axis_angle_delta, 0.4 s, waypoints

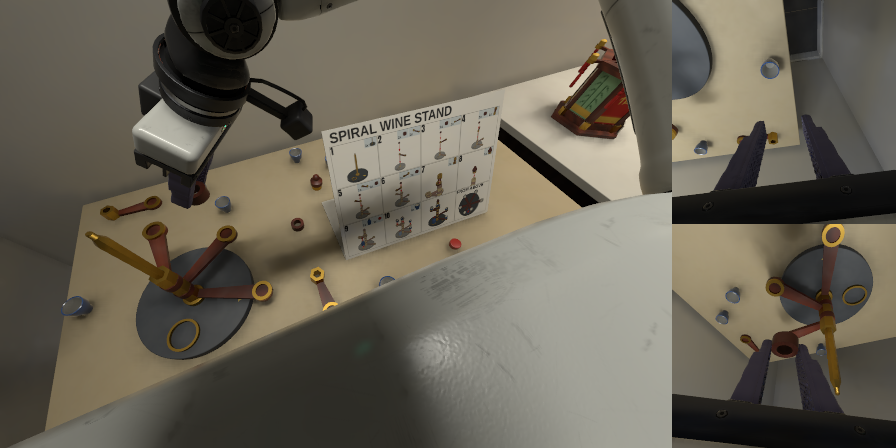R 429 78 282, 29 46 -84, -84 54 0, 32. L 447 448 215, 46 0 -89, 0 100 0, 47. Base. Head -23 57. Camera 134 -27 544, 50 -21 -84, -39 -92 0

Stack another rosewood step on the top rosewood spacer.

right position: -3.3 10.6 4.3; rotation: 0.17 -0.10 0.98 2.6; gripper: 0.0
left position: 13.5 -2.7 -5.9; rotation: 0.01 -0.99 0.15 3.1; gripper: 4.1
